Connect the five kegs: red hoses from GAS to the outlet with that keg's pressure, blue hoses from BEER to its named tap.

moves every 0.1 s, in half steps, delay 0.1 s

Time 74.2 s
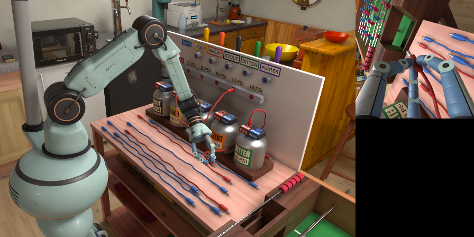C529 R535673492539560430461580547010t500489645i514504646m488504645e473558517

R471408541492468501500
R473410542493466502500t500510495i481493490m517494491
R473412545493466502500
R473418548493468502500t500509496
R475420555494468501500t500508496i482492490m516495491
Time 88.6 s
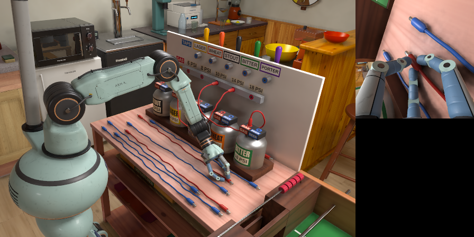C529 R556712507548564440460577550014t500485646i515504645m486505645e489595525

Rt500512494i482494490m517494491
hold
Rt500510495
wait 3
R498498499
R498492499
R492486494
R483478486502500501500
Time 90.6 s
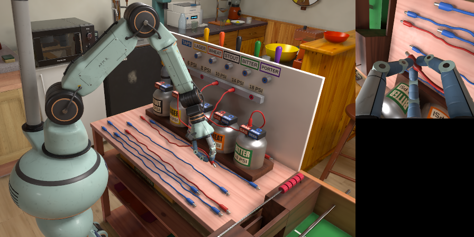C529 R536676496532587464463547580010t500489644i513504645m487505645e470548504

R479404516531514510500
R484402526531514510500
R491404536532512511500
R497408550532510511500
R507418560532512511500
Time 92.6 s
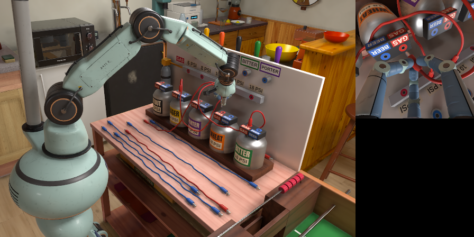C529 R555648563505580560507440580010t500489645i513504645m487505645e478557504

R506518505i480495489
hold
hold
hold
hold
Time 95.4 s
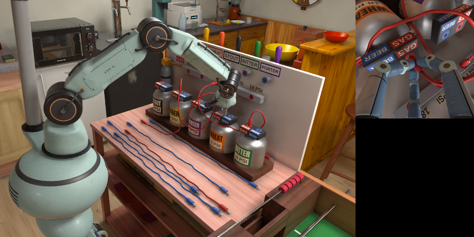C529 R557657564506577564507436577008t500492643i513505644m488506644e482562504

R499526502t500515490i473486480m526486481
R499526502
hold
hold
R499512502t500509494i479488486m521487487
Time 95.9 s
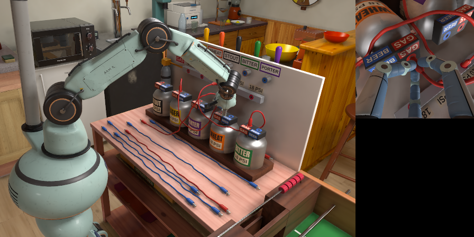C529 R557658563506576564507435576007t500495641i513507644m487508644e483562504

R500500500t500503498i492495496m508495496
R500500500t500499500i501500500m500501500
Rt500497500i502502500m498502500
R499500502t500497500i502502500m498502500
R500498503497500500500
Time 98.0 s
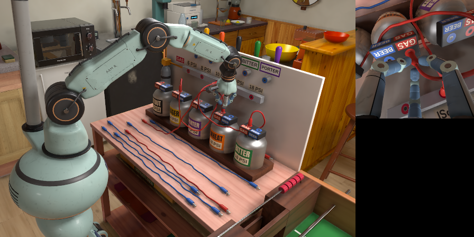C529 R557653566502595531509469595017t500485647i515508647m485508647e480564513

R500502497t500500499i495497500m505497500
R500504497t500499500i495497500m505497500
R500510497i500500499m505497500
R500514497t500507497i492495495m508496495
R500520497498500499500m508496495
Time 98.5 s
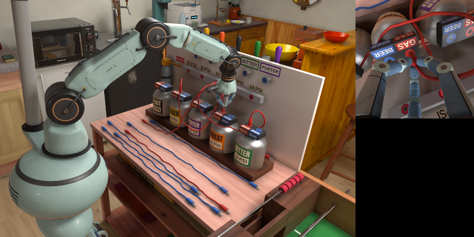C529 R557653566503595531509468594010t500486647i512507647m491505648e480564513

R500526497
R500528497t500505498
R500532497
R501534498
R500536500
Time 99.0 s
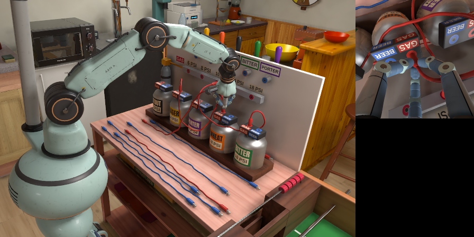C529 R557655565504595532508468594008t500489645i511508646m491506646e480564513

hold
R497530500497500503500
hold
hold
R498512499t500501499i494493497m506495497
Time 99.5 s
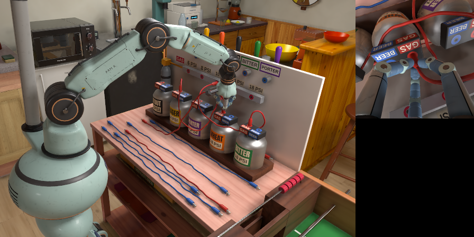C529 R557656565504595532508468594008t500490645i510509646m490507646e480564513

R500498497t500494501i501497500m499499499
R500498497t500487502i509502501m491504500
R498496496t500486501i512504500m488506500
R495488491i512505500
R490478487499502502500i506503500
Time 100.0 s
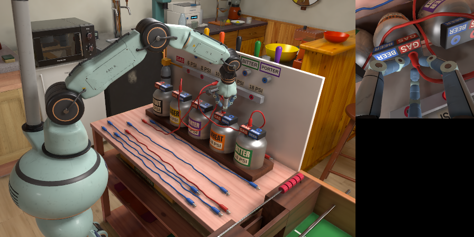C529 R557654564503595531509469595028t500477647i519511646m482511646e480563512

R478466479500504503500
R462456476499506504500
R440450479497514510500
R421450486494522516500
R410454493493526520500
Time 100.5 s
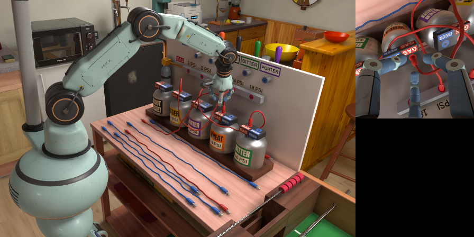C529 R549645559501595530516470594035t500475646i523513646m478513647e473553509

R406460497492528522500
R405464502492530522500
R404468503494530523500
R404470506494530523500
R404472509494530523500
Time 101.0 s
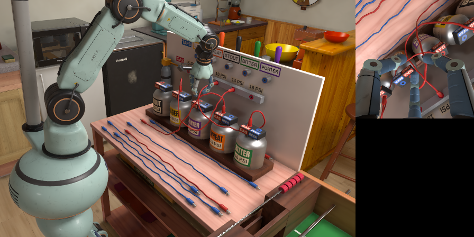C529 R521633558490596525548483586035t500475646i523513646m478513647e454537506

R400474511494530523500
R400476511495530522500
R402478512495528522500
R402482515494528523500
R402486517494530523500
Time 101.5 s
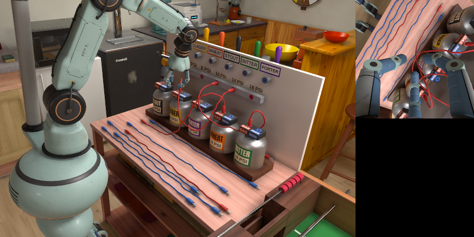C529 R496626560479595525570497571035t500475646i523513646m478513647e442530503

R402492520494530523500
R401498522494530523500
R403506526494530523500
R408516530495528522500
R412530536495528522500
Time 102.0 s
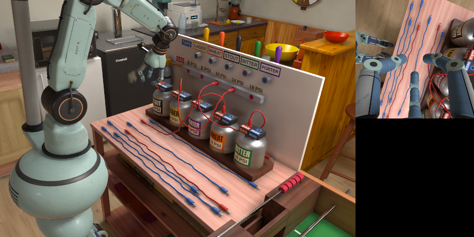C529 R466625567466590527587519546035t500475646i523513646m478513647e430525499

R421544541495530522500
R433558543495530522500
R449570546495530522500
R463580547495530522500
R477588549495530522500
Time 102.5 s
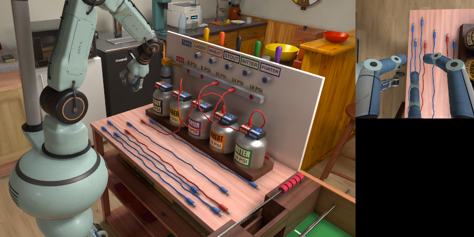C529 R447640578457584532590539519035t500475646i523513646m478513647e434529509

R487592549495530522500
R497590547496530520500
R503592547496530520500
R509592549496530520500
R511592553495532519500
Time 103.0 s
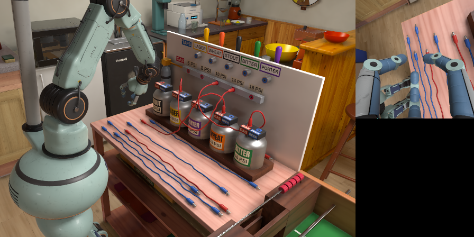C529 R445661590451578540583555495035t500475646i523513646m478513647e445541525

R515588554495530519500
R519586555496530520500
R527584559496532520500
R533582561495532519500
R538576563495530519500
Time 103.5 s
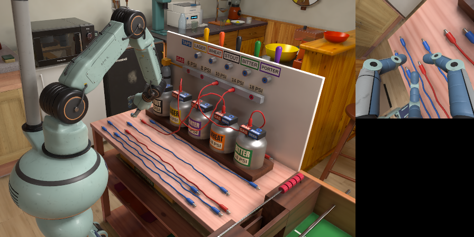C529 R449687607449570550563570467035t500475646i523513646m478513647e459568544

R541568563495530519500
R540556555497526516500
R537544546498520512500
R530530536499514507500
R522520524500508503500
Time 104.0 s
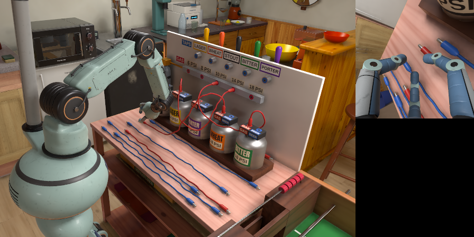C529 R458701620451565558544576452035t500475646i523513646m478513647e464584549

R513510513
R505504504500502500500
hold
hold
R486512507500496500500t500504500i496498500m504498500
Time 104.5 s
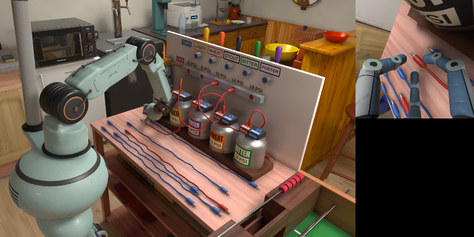C529 R461704624452564559541577450035t500475646i523513646m478513647e465588550

R474526512500492500500
R481530510500494500500t500504500i496498500m504498500
R495526503t500503499i496498498m505497498
R501524498t500510496i489495495m513492494
R501524498t500516493i482491490m520489489
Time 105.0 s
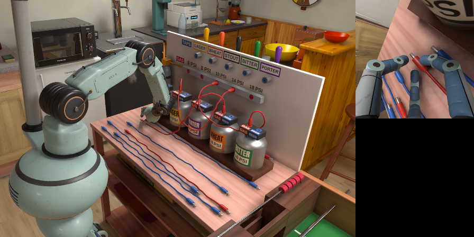C529 R457709625450564558543577452024t500479646i517509645m482510646e464593553

R500514500t500512495i486493493m515492492
Rt500492504i505507504m496506503
Rt500488505i507509505m494508504
Rt500487505i507510505m494509504
Rt500495502i506510504m494510504
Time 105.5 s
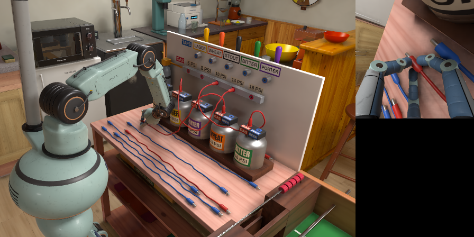C529 R457712625450564558542577452017t500483645i515505645m485505644e465596553

Rt500501500i506510504m494510504
Ri507511504m493511504
Rt500503500i504509504m494510504
Rt500506500i498502502m497505502
R500510500i497500501m498504502
Rt500502499i499502500m500503501
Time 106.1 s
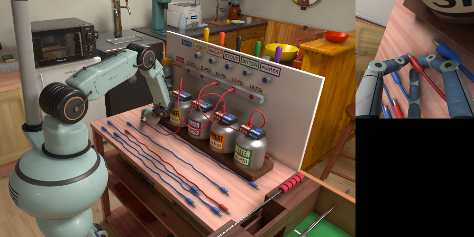C529 R457712625450564558542577452019t500481647i515507646m484507645e465595553

R499510502t500503498i495500498m505501499
Rt500508495i488497494m512498495
Rt500513493i482494490m518495491
R499502502
R498494499
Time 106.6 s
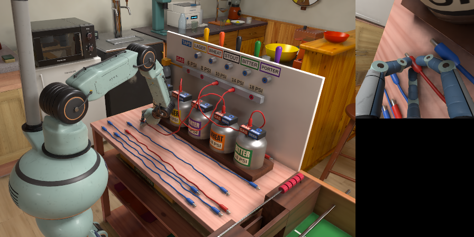C529 R458712625450564558542577452012t500486645i513503645m486503644e465596553

R494488495m516495492
R488480490t500508496
R478470479500504500500i483494490m517494491
R470460470502508501500
R466444459500514503500
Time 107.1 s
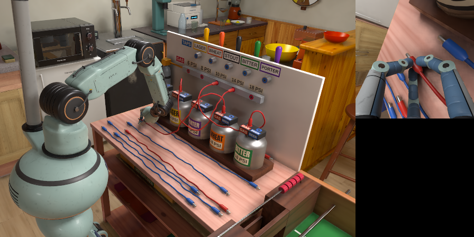C529 R454707622451564559541577451010t500488644i512504645m486504644e463587552

R464428447500518503500
R469418440500520503500
R480414439502522504500t500507497
R493412440502522504500
R505412441500522503500
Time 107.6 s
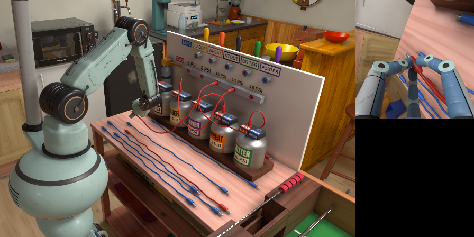C529 R447688609460563567531578445010t500488644i512504645m486504644e458566543

R513412443500522503500
R520412444502522504500
R526414446501522506500m518495490
R534416447499522504500
R539418450500522503500
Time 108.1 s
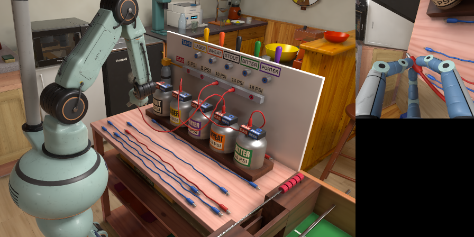C529 R453662592475561575515579441010t500488644i512504645m486504644e448539520

R544420451500522503500
R551424451500522503500i482495490
R555428452500522503500
R544448463500518503500
R520478485
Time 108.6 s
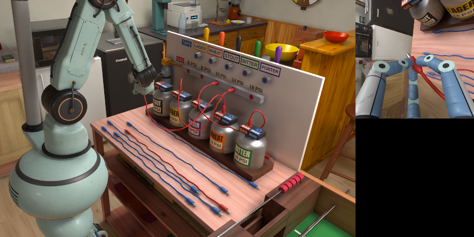C529 R466642580489560579501580440010t500488644i512504645m486504644e438529503

Rt500506497
hold
R500500500
hold
Rm519495490
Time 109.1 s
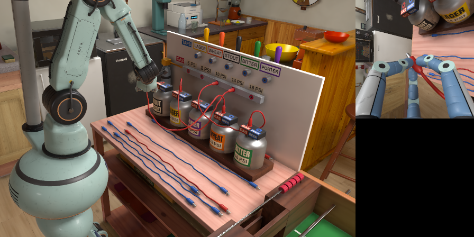C529 R468639578492560580498580440010t500488644i512504645m486504644e436527501

hold
hold
R519484487500506500500
R550460468502516501500
R573450456500522503500
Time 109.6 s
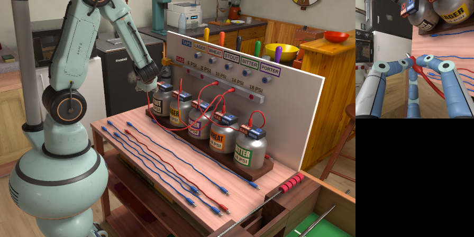C529 R471637576494560580496580440010t500488644i512504645m486504644e434526498

R584452455500522503500
R590460461500524503500
R592470465500524503500
R596478466500524503500
R599486468502524501500
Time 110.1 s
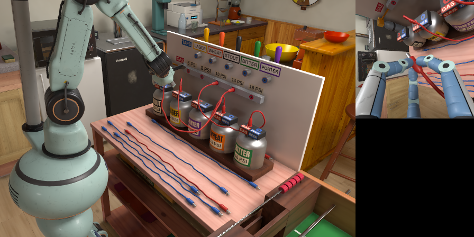C529 R496626565510559580481580443010t500488644i512504645m486504644e434525493

R600492474502524501500t500505497i481495489
R601496475500524503500
R602498478500524503500m519495489
R605498480502524501500
R604498485500524500500
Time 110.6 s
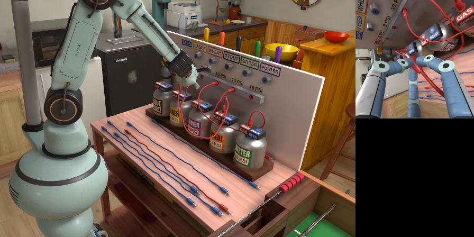C529 R521624558524559577468580449010t500488644i512504645m486504644e443529493

R605500486499524502500
R603502492502524501500t500505498
R604506500502524501500
R604512509502526501500
R601518519502526501500
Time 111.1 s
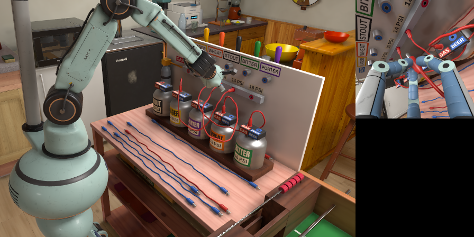C529 R553625555540559570455579459010t500488644i512504645m486504644e460538496

R593532526502524501500m520496489
R583552528502524501500
R565564525502520501500
R542564522500516500500
R524554515500510500500i481496489
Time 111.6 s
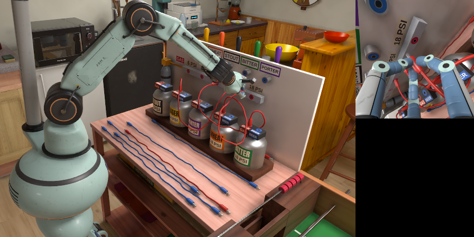C529 R576638561552560561446578470010t500488644i512504645m486504644e474552503

R514540512500506500500
R506524508
R502510504
Ri480496489
Rt500510495i483493491m517494492
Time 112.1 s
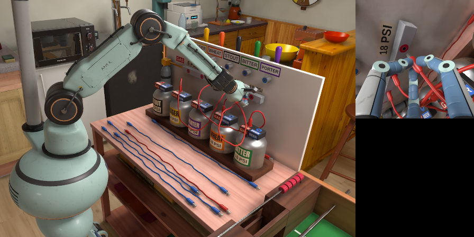C529 R578645563554560559444578472010t500488644i512504645m486504644e477556505

hold
hold
Ri482493490m518493491
Rt500509495
R505500504501500498500
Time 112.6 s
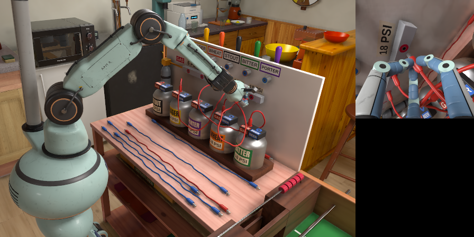C529 R578645563554560559444578472009t500490644i513504645m486504645e477555505

R509502508503502497500
R511504509503502497500
R511502509503502497500
R508500506
R505500504
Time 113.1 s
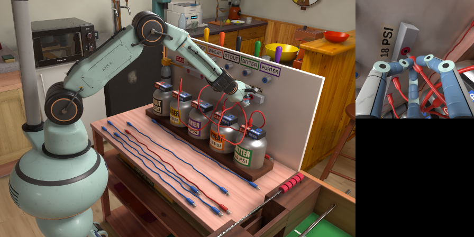C529 R581646564556558559446580474009t500490644i513504645m486504645e478557506

R506500505
R509500508
R511500509
R514500512
R514498512
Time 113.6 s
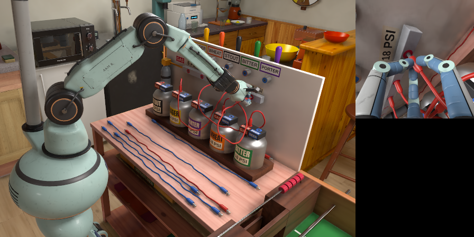C529 R583645566557557559446580474009t500490644i513504645m487504645e480560507

R514498512
R512500510m518492490
Rt500508496
Ri481492489m517492490
R506502505
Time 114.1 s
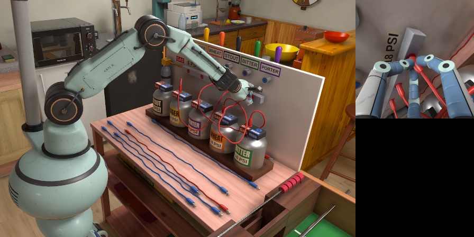C529 R584645567556557559446580474008t500491643i513504645m487505645e480561507

Rt500506497i485494492m514493492
R503500503t500502499i494497498m506497498
R499500502t500499500i501500500m499500500
R497500500t500497500i502501500m498501500
Rt500495500i504502500m496502500
hold
R497502500501500498500i502502500m498501500
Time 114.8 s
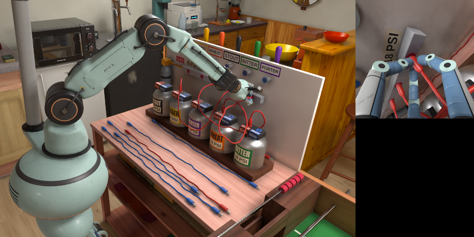C529 R584645567557557559446580474014t500488644i516505646m484506645e480560507

R490506497509502492500t500496501i501502500m499502500
R484508492516502484500t500495502i501503501m499502501
R482510487518504478500
R482508487518504478500t500497501
R489506491512504486500t500498501i501501500m500502500
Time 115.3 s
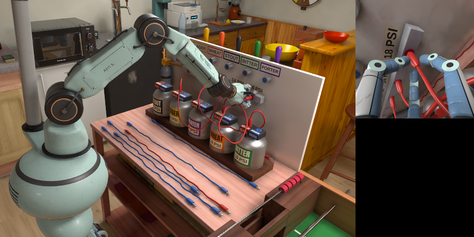C529 R581646566563546563454587483023t500481646i518509647m482509646e480559506

Rt500498501i501501500
hold
Ri500501500m499502501
hold
R500502500m498502501
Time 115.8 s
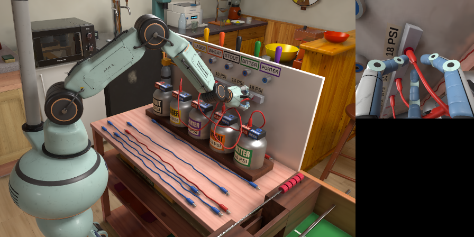C529 R580647565566539564459590488026t500479647i519510647m482510646e480560506

hold
Rt500505500i495498500m504498500
R502504501500500497500m505497500
Rt500505500i495497500
Rt500505500i495497500m505497500
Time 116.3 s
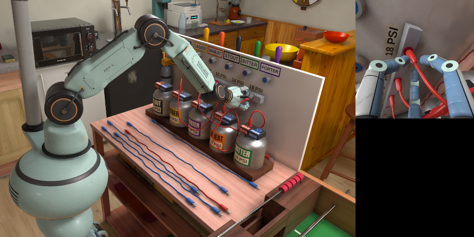C529 R580647565566538565459591488019t500483647i515509647m485509647e480560506

R500502503t500500499i495497500m505497500
Rt500499500i495497500m505497500
R502502501i495497500m505497500
R503500503i495497499m505497499
R505498504i494497499m505497500
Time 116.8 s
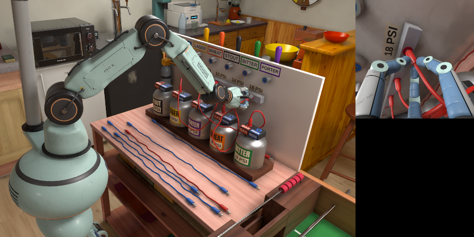C529 R580648565566538564460591488010t500483647i510506647m491505647e480560506

R508496506t500502499i496498498m503498498
R511496509t500507497i491494495m509495495
R514496512t500508497i489493494m510494494
R515496513
R518496515t500505498i491494495m509495495
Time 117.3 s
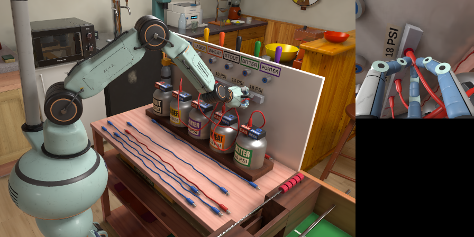C529 R581647565566538564459591488007t500486646i509506647m492505647e480561507

R520496517
R520498517
R517496514
R517498514
hold
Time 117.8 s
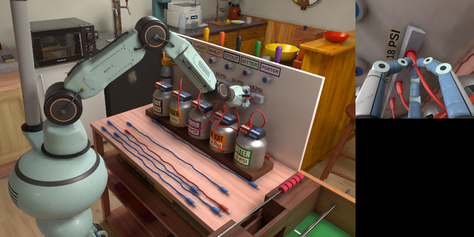C529 R582646566566539564459590487007t500487645i508508647m492507647e481562507

Rt500505498i489491494m511492494
Ri488490494m512491494
R514498512i489490494m512492494
R505498504t500499500i496495497m504496497
R498498499t500491501i508501499m493503499
R500498500t500487502i514505500m487506500
R497494497t500488501i515506500m485507500
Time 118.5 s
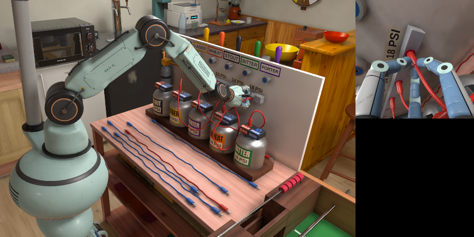C529 R582646566566538564460591488013t500483646i511508646m489507646e481561507

R486490491t500494501i510505501m490505501
R477480486500500503500t500498500i504502500m496502500
R463472482
R443468481497500503500
R421464486496498502500
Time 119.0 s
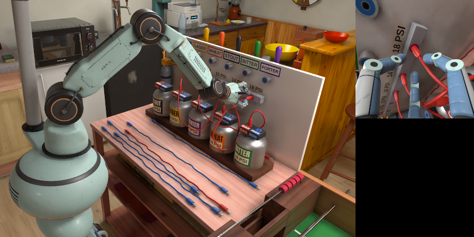C529 R573640562566540564458590487036t500474647i523513647m478513646e474552504

R406464494496494502500
R399468502496490502500
R396474510494488501500
R396478515494488501500
R397482518497486500500
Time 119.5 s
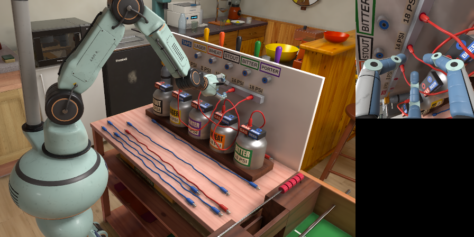C529 R546632563561543567459589480036t500474647i523513647m478513646e457537502

R396484522497484500500
R397486524496484499500
R396488525497484497500
R395492527497482497500
R399500528498480499500
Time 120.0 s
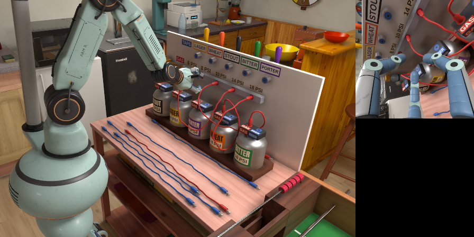C529 R518629569552544574464589472036t500474647i523513647m478513646e441529500

R398506529497478500500
R399512531496478502500
R401520532496478502500
R405532533494478501500
R411542532493476502500
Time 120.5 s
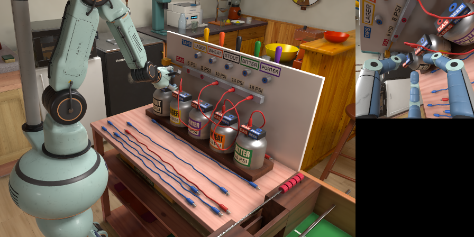C529 R493632576538546580470588464036t500474647i523513647m478513646e435527500

R416552532492476506500
R423562533492478506500
R432570532491480505500
R440580531489480507500
R452586530489482507500
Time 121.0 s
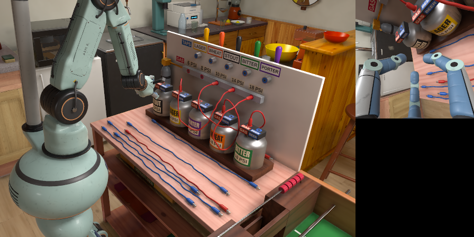C529 R469651586518555582475583450036t500474647i523513647m478513646e441533514

R459590531488484505500
R465594533489486504500
R471596535490486502500
R480596540494486501500
R489594545496488499500
